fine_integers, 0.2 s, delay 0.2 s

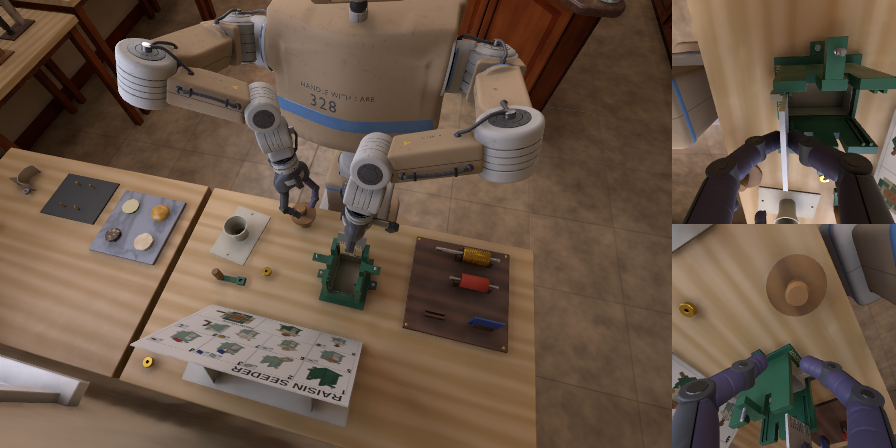R 287 -77 144, 15 21 -97, -82 58 0, 28, tips 0 -23 146, 0 22 146. L 349 66 160, -6 -12 -99, 100 1 -7, 0, tips 0 9 145, 0 -6 146. Base. Camera 706 153 913, -45 -16 -88, -26 97 -4
28694,-7736,14370,-13400,25809,1750,2826,0,-2263,14615,0,2222,14621,34866,6578,15994,21775,22005,-2036,0,0,922,14526,0,-628,14645,0,0,0

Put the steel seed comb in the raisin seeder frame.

28677,-7706,14378,-13407,25811,1735,2836,0,-2285,14621,0,2232,14615,34833,6602,14906,21955,22178,-1543,17,0,112,14119,0,718,13924,0,1,1
